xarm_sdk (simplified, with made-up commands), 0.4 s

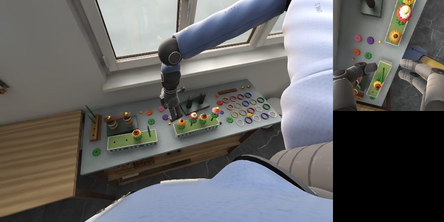R 538 -148 1020, 1 1 -100, -97 -26 -1, 52, tips 0 -38 162, 15 36 163, -15 37 163. Base. Head -15 55. Camera 127 -24 1654, 55 -15 -82, -26 -97 0
arm.set_servo_cartesian([538.2, -148.5, 1020.2, -179.5, 0.5, -74.9])
arm.set_gripper_position(292)
arm.move_thumb(0.0, -38.4, 162.1)
arm.move_index(15.2, 36.3, 163.1)
arm.move_middle(-15.2, 36.5, 163.3)
base.move(0.0, 0.0, 0.0)
head.move(-15.0, 55.0)

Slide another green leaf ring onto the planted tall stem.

arm.set_servo_cartesian([537.6, -252.2, 1024.1, -179.9, 0.1, -81.9])
arm.set_gripper_position(293)
arm.move_thumb(0.0, -38.3, 161.5)
arm.move_index(15.2, 36.2, 163.2)
arm.move_middle(-15.2, 36.2, 163.1)
base.move(0.0, -0.1, 0.0)
head.move(-14.9, 54.9)
